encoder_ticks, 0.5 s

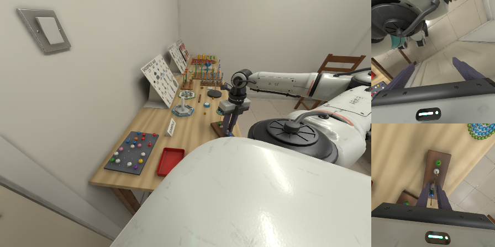R joints 80 126 -89 113 -87 81 28, 169 -590 55, 0 1 -100, -66 -75 -1, 24. L joints 21 116 29 136 -35 101 -126, 195 285 290, 0 0 -100, 0 100 0, 128. Torso joints 287. Base. Head -60 39. Camera 113 -74 487, 39 -67 -64, -87 -50 0
2961,3486,1030,3334,1056,2970,2362,24,2281,3373,2377,3599,1649,3197,617,128,287,0,0,2048,1367,2496

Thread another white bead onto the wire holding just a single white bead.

2967,3480,1198,3332,1119,3129,2381,24,2281,3372,2376,3601,1647,3195,618,128,289,0,0,2048,1367,2497
